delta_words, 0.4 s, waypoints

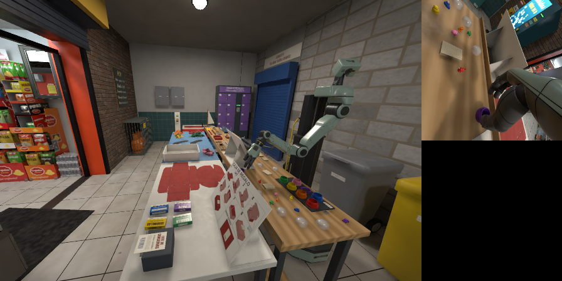R 301 478 982, -31 93 20, -53 1 -85, 56, tips 20 19 148, 31 93 150, 8 94 150, -13 49 79. Base. Camera 565, 1 28 96, 100 -2 0

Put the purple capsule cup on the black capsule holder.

R left 29 down 16 away 24 tipaway 1 cw 2 tipleft 2t500500500i500500500r500500500 B500500500
